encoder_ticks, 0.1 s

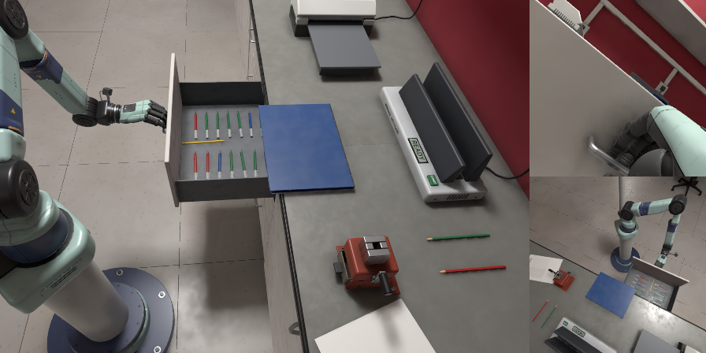R joints -50 65 -11 102 94 -72 -14, 521 128 133, 50 -50 -71, 50 -50 71, 13, tips 15 33 124, 21 61 125, 2 60 126, -13 61 122, -27 62 110. Camera 9 -635 1044, 49 33 -81, 63 -78 7
1481,2786,1919,3210,3123,1224,1886,13,15,33,124,21,61,125,2,60,126,-13,61,122,-27,62,110

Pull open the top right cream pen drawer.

1470,2764,1926,3223,3135,1213,1876,24,15,28,124,21,67,125,3,67,125,-12,67,122,-27,68,109
